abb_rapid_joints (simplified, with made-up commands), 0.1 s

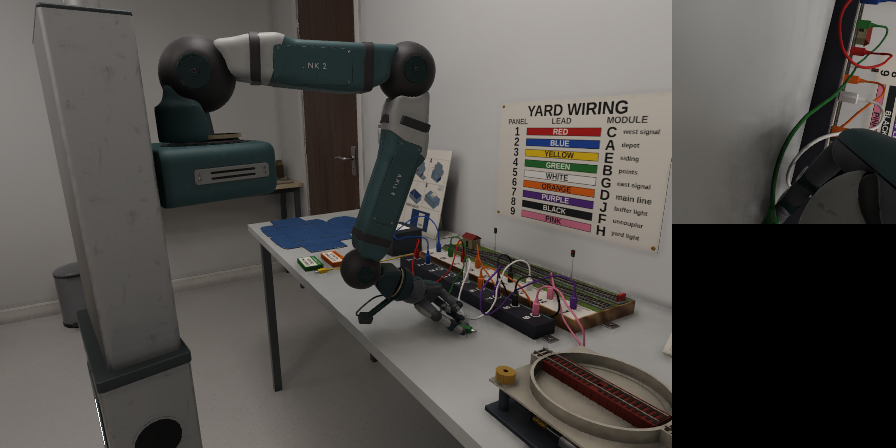R joints 24 84 116 -83 -66, 454 -206 12, 31 -75 -58, 92 39 0, 2, tips 15 34 125, 16 58 126, 6 43 72. Torso joints 812. Base. Camera -174 -684 417, 56 79 -24, 81 -59 -4
MoveAbsJ [24.4,84.5,116.3,-83.1,-66.5], v10, fine, tool0;
g_MoveTo 1.6;
Set_thumb [15.1,34.4,124.7];
Set_index [15.6,58.4,126.2];
Set_middle [6.0,43.4,72.4];
Set_torso [811.6];
Set_base [0.0,0.0,0.0];

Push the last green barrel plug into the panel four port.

MoveAbsJ [24.3,81.5,119.4,-82.9,-66.0], v150, fine, tool0;
g_MoveTo 0.0;
Set_thumb [15.1,39.4,123.7];
Set_index [16.6,53.4,125.2];
Set_middle [6.0,43.4,72.2];
